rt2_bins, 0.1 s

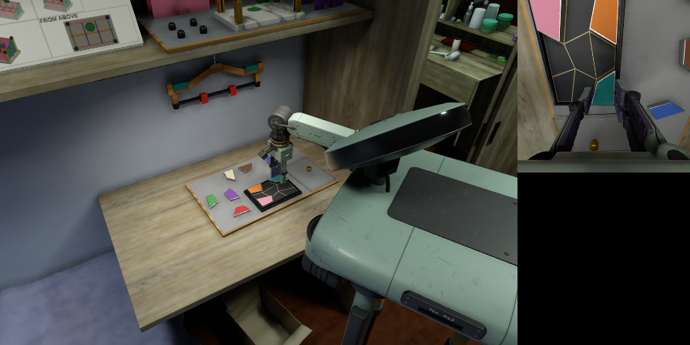R 573 -337 49, 0 0 -100, 91 -42 0, 35. Base. Camera 41 593 943, 43 -64 -63, -84 -54 -2

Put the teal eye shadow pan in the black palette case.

0 128 128 128 128 128 128 158 128 128 128
